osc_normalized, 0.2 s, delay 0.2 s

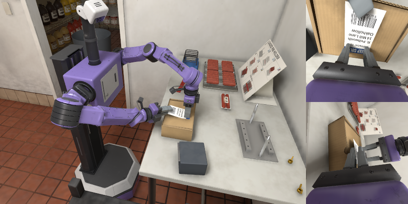R 487 -68 94, 65 73 -19, 28 1 96, 10. L 583 -55 88, -1 0 -100, -4 100 0, 42. Base. Camera 642 -905 774, -22 77 -60, 96 28 1

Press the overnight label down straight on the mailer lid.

[-0.005, -0.002, 0.006, 0.000, 0.000, 0.000, 0.72, 0.000, 0.000, 0.000, 0.000, 0.000, 0.000, 0.11, 0.000, 0.000, 0.000]
